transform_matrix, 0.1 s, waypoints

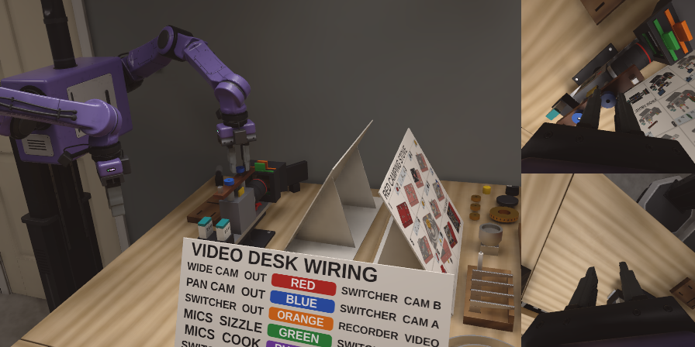R 430 -340 250, 0 -1 -100, -71 70 -1, 38. L 592 -11 235, 0 0 -100, 77 64 0, 26. Base. Camera 1199 -1226 755, -38 85 -37, 92 38 -8
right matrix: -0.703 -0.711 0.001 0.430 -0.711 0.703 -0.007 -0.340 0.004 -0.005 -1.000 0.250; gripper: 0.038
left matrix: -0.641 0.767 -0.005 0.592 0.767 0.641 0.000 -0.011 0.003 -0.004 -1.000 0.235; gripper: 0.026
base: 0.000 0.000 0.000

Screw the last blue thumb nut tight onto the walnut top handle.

right matrix: -0.703 -0.711 0.000 0.431 -0.711 0.703 -0.007 -0.340 0.005 -0.005 -1.000 0.250
left matrix: -0.633 0.775 0.002 0.592 0.775 0.633 0.003 -0.011 0.001 0.004 -1.000 0.230; gripper: 0.000
